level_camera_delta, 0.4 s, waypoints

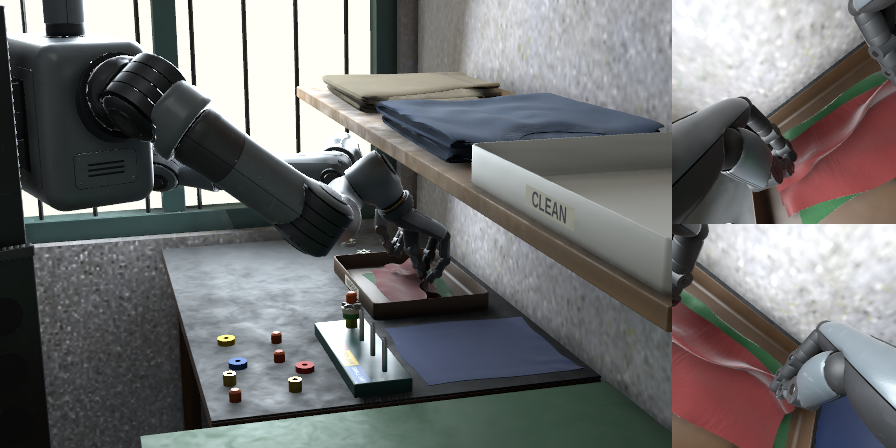R 156 573 1811, 0 100 1, 97 0 25, 0, tips 14 43 123, 23 44 123, 6 54 126, -13 48 121. L 109 571 1962, 0 100 -1, -97 0 -25, 0, tips 15 -42 122, 24 -52 125, 6 -52 125, -13 -52 121. Base. Camera 633, 0 26 97, 100 1 0

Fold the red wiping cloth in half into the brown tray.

R506496500499501499501t511545470i498477485m500481490r500500500 L499499504501499500543t500527501i502475500m500477501r498475500 B500500500
